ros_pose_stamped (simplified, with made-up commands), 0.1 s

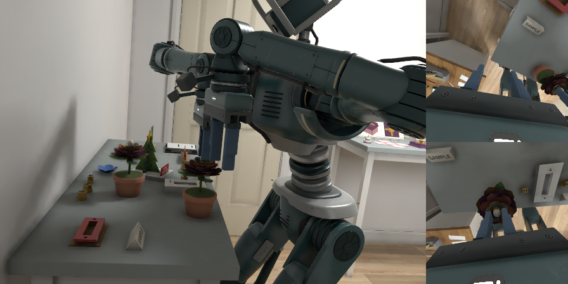R 298 65 158, 0 0 -100, -5 -100 0, 21. L 339 304 207, 0 0 -100, 4 -100 0, 55. Base. Camera 564 918 367, -31 -93 -20, -95 30 9
right_pose: {position: {x: 0.2983, y: 0.0655, z: 0.1577}, orientation: {x: -1.000, y: 0.025, z: -0.002, w: 0.000}}
right_gripper: {position: 0.0210}
left_pose: {position: {x: 0.3392, y: 0.3040, z: 0.2073}, orientation: {x: -1.000, y: -0.020, z: 0.001, w: 0.002}}
left_gripper: {position: 0.0548}
base: {forward: 0.0000, left: 0.0000, turn_left: 0.000}

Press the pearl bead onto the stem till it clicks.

right_pose: {position: {x: 0.2983, y: 0.0654, z: 0.1576}, orientation: {x: -1.000, y: 0.025, z: -0.002, w: 0.000}}
left_pose: {position: {x: 0.3392, y: 0.3040, z: 0.2071}, orientation: {x: -1.000, y: -0.020, z: 0.001, w: 0.002}}
base: {forward: -0.0001, left: 0.0000, turn_left: 0.000}
